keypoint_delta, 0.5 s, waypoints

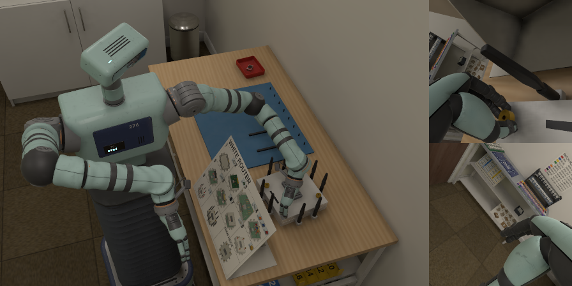R -72 1057 571, 0 100 0, 40 0 -92, 81, tips 13 -10 103, 18 89 104, 3 90 105. L 297 1340 866, 7 100 -4, 37 1 93, 13, tips 13 -26 104, 18 -51 106, 3 -52 105. Base. Camera 1405, 2 74 67, 100 -2 0

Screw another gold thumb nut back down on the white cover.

R500500500500500500500500500 L502501502496500484498500511t501489497i499508498m500504499 B500500500
